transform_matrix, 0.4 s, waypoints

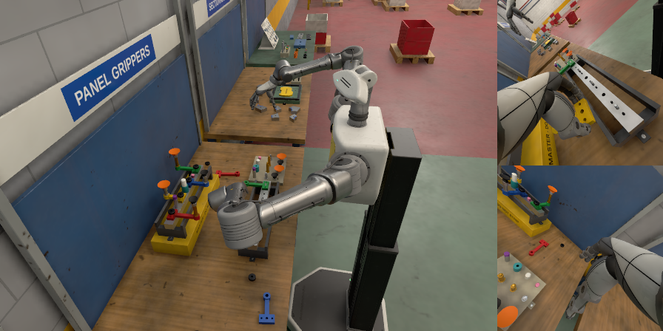R 499 -550 333, 0 0 -100, 98 20 0, 104, tips 9 -10 133, 25 112 135, 6 113 135, -11 113 131. L 475 148 148, 0 0 -100, 14 99 0, 50, tips 13 -17 134, 25 -83 135, 7 -83 135, -11 -47 60. Base. Camera 171 1083 1134, 21 -78 -58, -97 -22 -5
right matrix: -0.199 0.980 0.000 0.499 0.980 0.199 0.000 -0.550 0.000 0.000 -1.000 0.333; gripper: 0.104; thumb: 0.009 -0.010 0.133; index: 0.025 0.112 0.135; middle: 0.006 0.113 0.135; ring: -0.011 0.113 0.131
left matrix: -0.990 0.139 0.000 0.475 0.139 0.990 -0.003 0.148 0.000 -0.003 -1.000 0.148; gripper: 0.050; thumb: 0.013 -0.017 0.134; index: 0.025 -0.083 0.135; middle: 0.007 -0.083 0.135; ring: -0.011 -0.047 0.060
base: 0.000 0.000 0.000

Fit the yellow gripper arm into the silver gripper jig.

right matrix: -0.200 0.980 -0.001 0.501 0.980 0.200 0.000 -0.551 0.000 -0.001 -1.000 0.332
left matrix: -0.990 0.139 0.000 0.477 0.139 0.990 -0.003 0.146 -0.001 -0.003 -1.000 0.148; gripper: 0.035; thumb: 0.015 -0.053 0.124; index: 0.024 -0.064 0.132; middle: 0.006 -0.064 0.130
base: -0.010 -0.098 0.198
